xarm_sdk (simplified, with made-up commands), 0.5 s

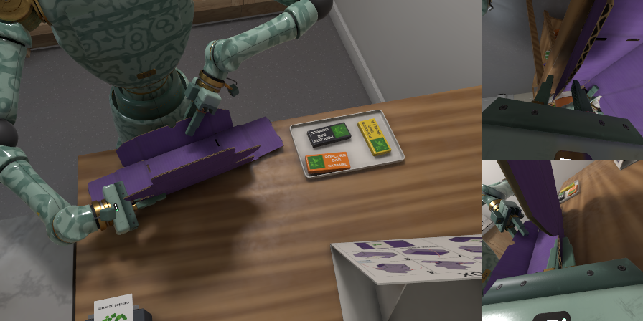R 597 -85 45, -8 97 -23, 95 0 -31, 3. L 440 44 49, 28 -65 -71, 93 0 37, 36. Base. Camera 1046 -54 876, -47 19 -86, 40 92 -2
right.set_servo_cartesian([596.7, -85.3, 44.5, -125.9, -67.4, 38.4])
right.set_gripper_position(20)
left.set_servo_cartesian([439.6, 44.0, 48.6, 152.4, 36.8, 72.6])
left.set_gripper_position(277)
base.move(0.0, 0.0, 0.0)

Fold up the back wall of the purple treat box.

right.set_servo_cartesian([580.2, -85.8, 45.2, -198.0, -75.7, 107.5])
right.set_gripper_position(0)
left.set_servo_cartesian([432.3, 106.0, 69.2, 148.2, 46.7, 65.4])
left.set_gripper_position(250)
base.move(0.0, 0.1, 0.0)
